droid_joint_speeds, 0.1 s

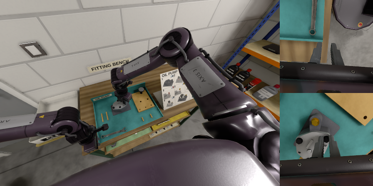R joints 103 1 -134 80 -49 20 -145, 511 -20 890, 0 0 -100, -69 -72 0, 11. L joints 97 49 -124 134 -65 -17 -95, 292 180 898, 0 0 -100, -100 -9 0, 20. Torso joints 785. Base. Camera 128 -20 1488, 58 -18 -79, -29 -96 0

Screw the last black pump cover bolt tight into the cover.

[-0.23, 0.17, 0.38, -0.10, -0.41, -0.23, 1.49, 1.00, 0.00, 0.00, 0.00, 0.00, 0.00, 0.00, 0.00, 0.82, 0.000, 0.000, 0.000, 0.00]
